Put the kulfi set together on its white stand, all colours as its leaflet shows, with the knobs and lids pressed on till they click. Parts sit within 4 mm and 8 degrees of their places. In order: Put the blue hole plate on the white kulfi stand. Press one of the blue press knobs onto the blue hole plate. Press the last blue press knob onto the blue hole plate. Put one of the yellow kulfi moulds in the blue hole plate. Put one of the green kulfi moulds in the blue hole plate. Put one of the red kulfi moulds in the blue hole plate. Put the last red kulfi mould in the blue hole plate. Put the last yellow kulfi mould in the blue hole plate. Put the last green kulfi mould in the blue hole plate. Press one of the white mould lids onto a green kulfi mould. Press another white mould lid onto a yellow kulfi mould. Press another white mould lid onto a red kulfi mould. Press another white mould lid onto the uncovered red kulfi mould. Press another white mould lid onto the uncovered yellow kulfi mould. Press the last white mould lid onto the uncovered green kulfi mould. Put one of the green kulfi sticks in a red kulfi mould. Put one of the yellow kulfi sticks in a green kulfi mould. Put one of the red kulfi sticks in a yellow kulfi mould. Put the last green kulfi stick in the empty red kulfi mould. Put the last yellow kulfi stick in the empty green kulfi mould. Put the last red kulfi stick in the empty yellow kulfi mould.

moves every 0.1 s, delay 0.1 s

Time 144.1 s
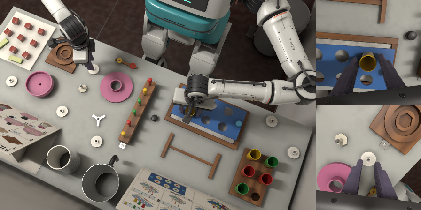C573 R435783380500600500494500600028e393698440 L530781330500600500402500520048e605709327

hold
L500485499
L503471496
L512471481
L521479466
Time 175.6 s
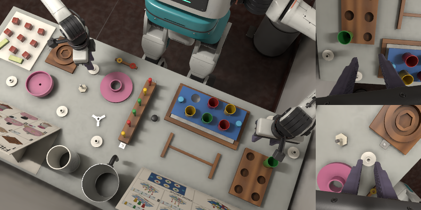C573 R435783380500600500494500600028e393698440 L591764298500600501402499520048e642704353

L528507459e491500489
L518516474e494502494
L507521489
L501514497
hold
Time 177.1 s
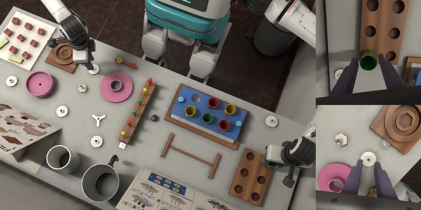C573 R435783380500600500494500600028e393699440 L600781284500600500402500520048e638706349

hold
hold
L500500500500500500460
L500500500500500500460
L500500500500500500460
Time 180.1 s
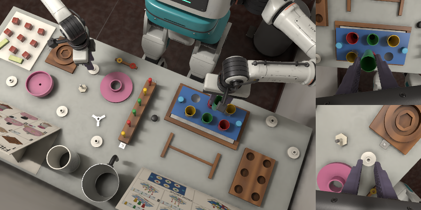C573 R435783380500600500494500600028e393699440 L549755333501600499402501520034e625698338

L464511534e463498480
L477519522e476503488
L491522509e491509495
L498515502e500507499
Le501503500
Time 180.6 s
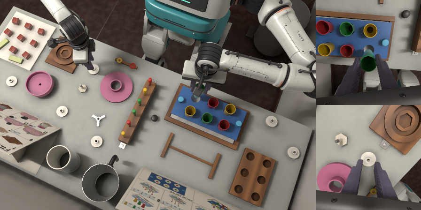C573 R435783380500600500494500600028e393699440 L537763345501600500402501520034e610698329

hold
hold
L500513499
L499526499
L499533500
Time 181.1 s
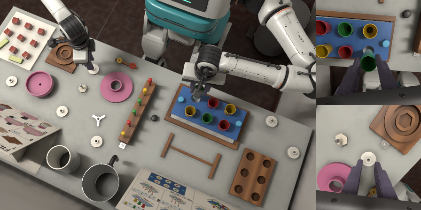C573 R435783380500600500494500600028e393698440 L537767345500600500402500520034e610699329

L500532500
L501525500
L500517500
L500509500
L500504500500500500514
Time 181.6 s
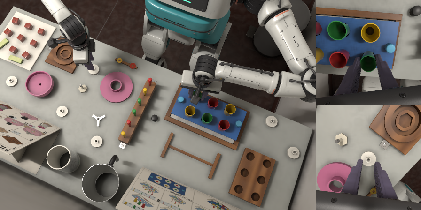C573 R435783380500600500494500600028e393698440 L537781345500600500402500520034e610707329

hold
hold
hold
hold
hold
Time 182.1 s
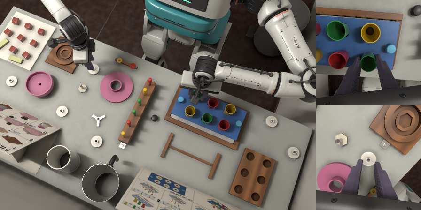C573 R435783380500600500494500600028e393698440 L537781345500600500402500520034e610707329

hold
hold
hold
hold
R500511500
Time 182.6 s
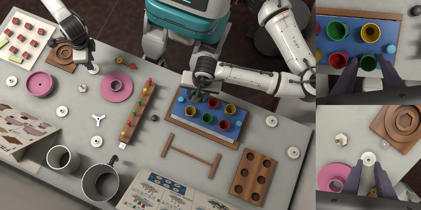C573 R435783380500600500494500600028e393698440 L537781345500600500402500520048e610707329

R500521500
R500524500
R500522500
R501517500
R500510500
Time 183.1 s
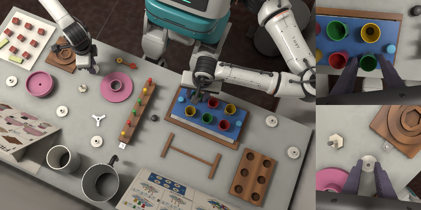C573 R435793380500600500494500600028e393702438 L537781345500600500402500520048e610707329

R500504500
hold
R500501500500500500472
hold
hold
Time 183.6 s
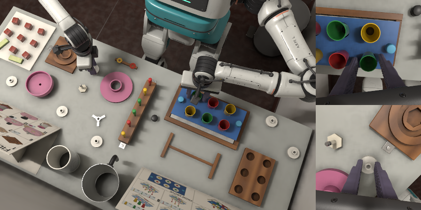C573 R435795380500600500494500600028e393703437 L537781345500600500402500520048e610707329

hold
hold
hold
hold
hold
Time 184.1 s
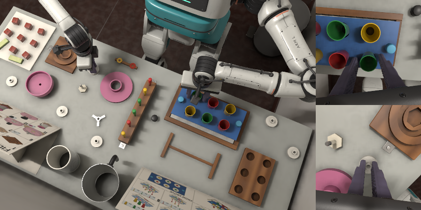C573 R435795380500600500494500600014e393703437 L537781345500600500402500520048e610707329

R500486500 L500486500
R502470499e500495504 L500472498500501500480e503483501
R508458496e501481499 L503466487500505500500
R516455494500501500500 L507469473500509500500
R525459488 L510481462500511500500
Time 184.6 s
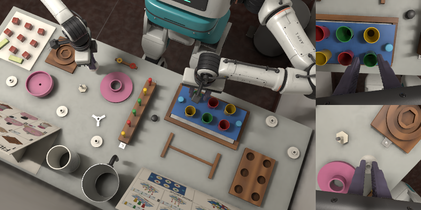C573 R437781379500600499494501600014e393699438 L537769341500600500403500525030e611702329

R534467484501501500500 L511493457500512500500
R541476480 L509500463500510500500
R545483479500501500500e520484453 L507501474500507500500
R546489478e523487454 L504501487
R547493478500501499500e527490455 L501500496
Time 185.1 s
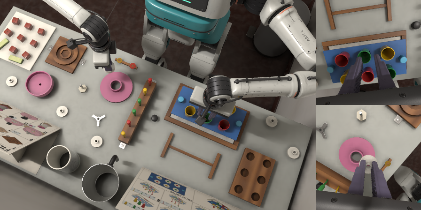C573 R458767369499600500496500600014e400689419 L542766323500600501409500541028e617701332

R548496478e531493456
R548497477499501499500e534494459
R547498478499501499500
R544497479499501499500
R536498483
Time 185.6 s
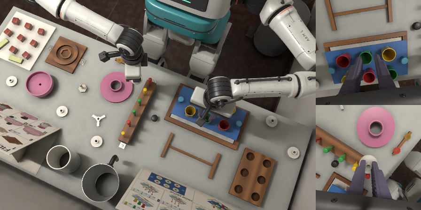C573 R484765357500600501498499600014e418685395 L542766322500600500409500541028e617701332

R525498488
R513499494 L500500500
R504500498500501500500
hold
R499500500500500500500
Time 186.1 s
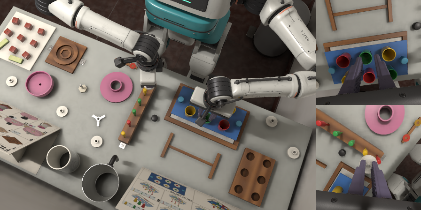C573 R493764352500600500499500600014e428685387 L542766322500600500409500541028e617701332

B500500501
B500500508
B500500521
L501500500 B500500537
R501500500 B500500550
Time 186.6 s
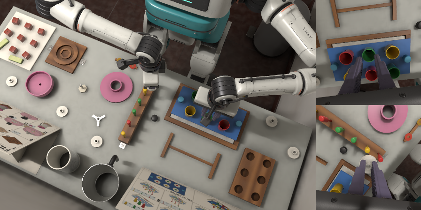C573 R497764351500600500495500600014e429685384 L547766323500600500407500537028e620701335

L501500500 B500500560
R501500500 L501500500 B500500567
B500500571
B500500571
B500500567
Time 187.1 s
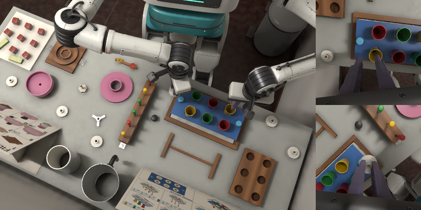C573 R519764345500600500471500596014e444685362 L574766331500600500401500513028e641701358

B500500560
B500500549
B500500536
R499500500 L499500500 B500500522
hold
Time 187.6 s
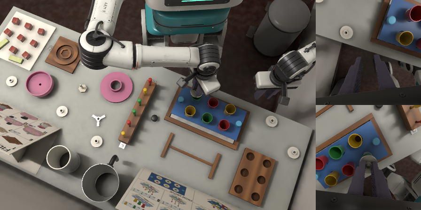C573 R535764345500600500454500589014e461685346 L593766341500600500400500495028e655701383

R498500500 L499500499
R499500500
hold
hold
R500500500
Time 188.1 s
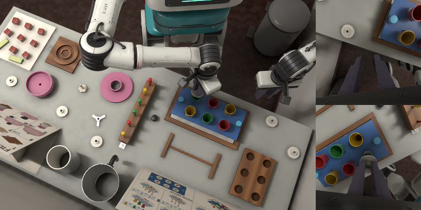C573 R536764345500600500453500588014e462685345 L594766341500600500400500494028e655701385

hold
hold
R501512500
R502522500
R501523500
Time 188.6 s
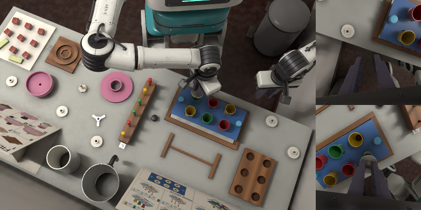C573 R536767345500600500453500588014e462686345 L594766341500600500400500494028e655701385

R500518499
R500514500
R501510500
R499511500
R498513499
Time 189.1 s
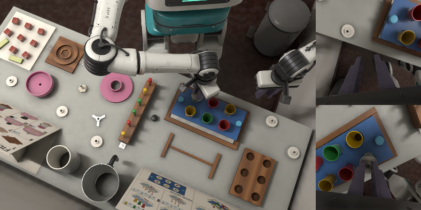C573 R537774345501600500453500588014e463691344 L594766341500600500400500494028e655701385

R499508500
R499507500
R499504500
R499501500
R499500500
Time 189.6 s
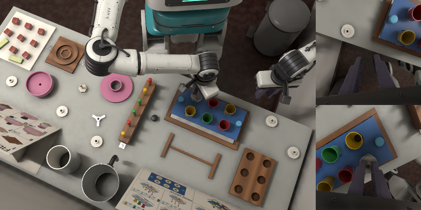C573 R537776345500600500453500588014e464692344 L594766341500600500400500494028e655701385

hold
hold
hold
R500500500500500500514
hold
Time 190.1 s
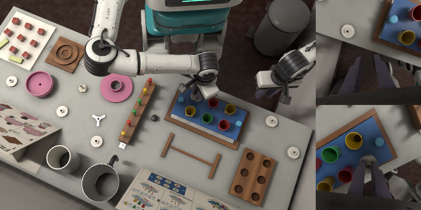C573 R537775345500600500453500588014e463692344 L594766341500600500400500494028e655701385

hold
hold
hold
hold
hold
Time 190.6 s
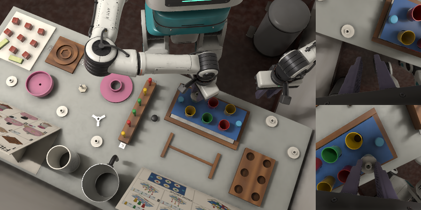C573 R537775345500600500453500588028e463691344 L594766341500600500400500494028e655701385

hold
R498487500 L509504491
R493474501 L518508481
R479472502 L525511474
R464477503 L529514471
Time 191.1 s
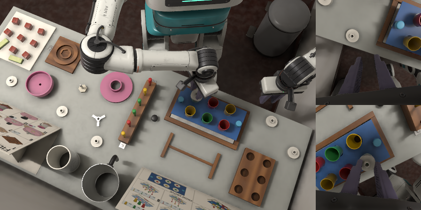C573 R534768345500600500453500588028e461689344 L599769336500600500400500494028e656702385

R455483504 L527521473
R455488505e456492516 L522527477
R463492504 L513526487
R474495503 L504521495
R487497501 L500512499
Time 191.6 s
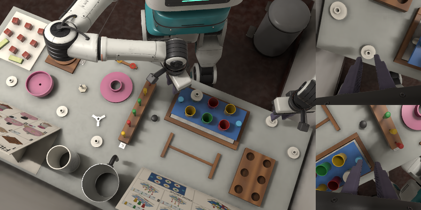C573 R513761347501600500453501588028e439684352 L610781325500600501400500494028e655707384

hold
R500500500 L500500500
L500500500500499500500
hold
hold
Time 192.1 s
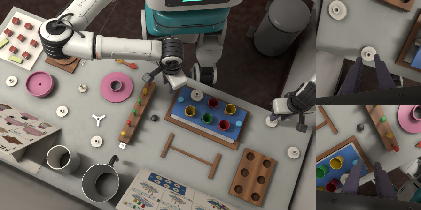C573 R511760348500600500453500588028e436684353 L610783325500600500400500493028e655708384

L499510501
L499521501
L500525500
L500523499
L500517500
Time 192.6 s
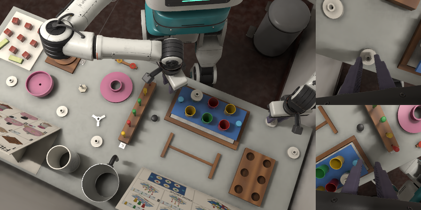C573 R511760347500600500453500588028e436684353 L610791325500600500400500493028e654711384

L500510500e500501500
Le500497499
hold
hold
L500500500500500500472
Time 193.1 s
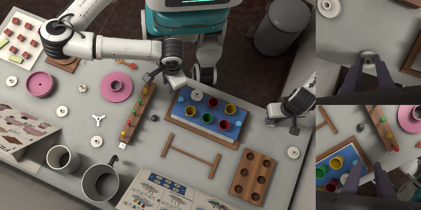C573 R511760348500600500453500588028e436684353 L610795325500600500400500493028e654711383

hold
hold
hold
hold
hold
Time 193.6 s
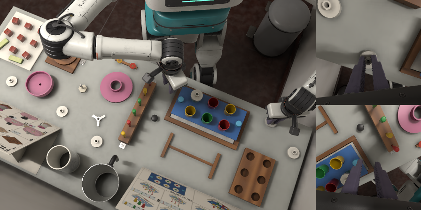C573 R511760347500600500453500588028e436684353 L610795325500600500400500493014e654711383

hold
hold
R485501502 L500486501
R468503504500501500500 L498470501500499500500
R456504505500502500500 L491458501500495500500
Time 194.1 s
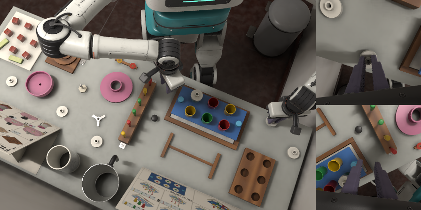C573 R509760348500600500453500588028e434685354 L610793325500600500400500493014e654711384

R450504506500503500500e457507532 L483455503500493500500
R448504506500503500500e455508539 L474458504500492500500
R447504507500502501500 L467463505501491500500
R447505507500502501500 L460469506501491500500
R448504506500503501500 L456474507500491500500
